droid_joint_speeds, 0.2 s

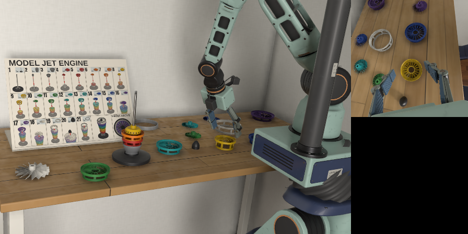R joints -69 36 -44 131 -12 27 111, 386 50 833, 18 -47 -87, -94 -34 -1, 94. Torso joints 313. Base. Camera -768 911 1300, 83 -47 -30, -46 -88 10

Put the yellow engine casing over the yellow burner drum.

[0.08, 0.17, 0.09, 0.03, 0.06, -0.19, 0.02, 0.32, 0.000, 0.000, 0.000, 0.00]
